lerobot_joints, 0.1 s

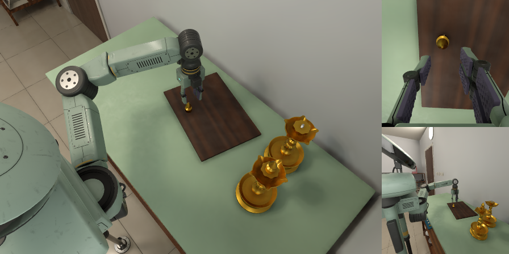R joints -72 105 76 101 73 100 -111, 682 158 111, 1 0 -100, 98 -19 0, 44. Torso joints 619. Base. Camera 278 -312 901, 34 40 -85, 75 -66 -1
{"j1.pos": -71.8, "j2.pos": 105.1, "j3.pos": 75.7, "j4.pos": 100.7, "j5.pos": 72.5, "j6.pos": 100.5, "j7.pos": -111.3, "grip.pos": 36, "t1.pos": 619.3, "forward.pos": 0.0, "left.pos": 0.0, "turn_left.pos": 0.0}

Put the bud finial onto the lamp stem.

{"j1.pos": -73.3, "j2.pos": 103.0, "j3.pos": 76.7, "j4.pos": 101.9, "j5.pos": 74.4, "j6.pos": 99.8, "j7.pos": -111.4, "grip.pos": 36, "t1.pos": 619.4, "forward.pos": -0.2, "left.pos": 0.0, "turn_left.pos": 0.0}
